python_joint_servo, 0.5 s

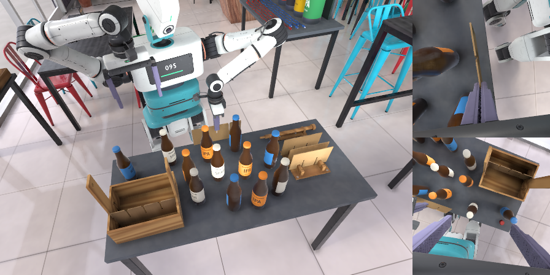R joints 154 36 -113 102 -38 99 -121, 334 -166 453, 0 0 -100, 0 -100 0, 128. L joints 118 34 -127 139 -89 60 -4, 277 141 122, 0 0 -100, -98 20 0, 2. Torso joints 352. Base. Camera 1042 -186 936, -65 23 -73, 40 91 -7
right.servo_j([2.688, 0.636, -1.977, 1.775, -0.670, 1.735, -2.116])
right.gripper.move(0.128)
left.servo_j([2.063, 0.594, -2.215, 2.430, -1.551, 1.040, -0.076])
left.gripper.move(0.002)
torso.move(0.352)
base.move(0.000, 0.000, 0.000)

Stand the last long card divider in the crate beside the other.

right.servo_j([2.688, 0.636, -1.977, 1.774, -0.670, 1.735, -2.116])
left.servo_j([2.335, 0.762, -2.019, 2.393, -1.104, 1.280, -0.337])
left.gripper.move(0.000)
